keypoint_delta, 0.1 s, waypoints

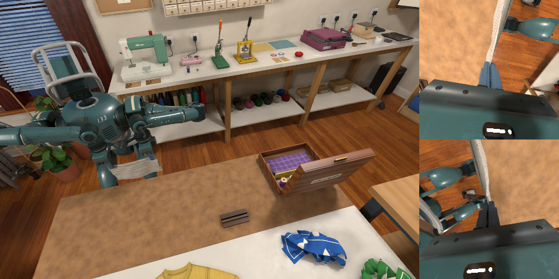R -506 699 580, 0 100 0, 23 0 -97, 2. L -320 694 620, 1 100 1, -24 -1 97, 2. Base. Camera 864, -4 69 72, 100 6 0

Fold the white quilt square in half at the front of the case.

R500500500501500495499500504 L500500500502500496500500504 B500510500
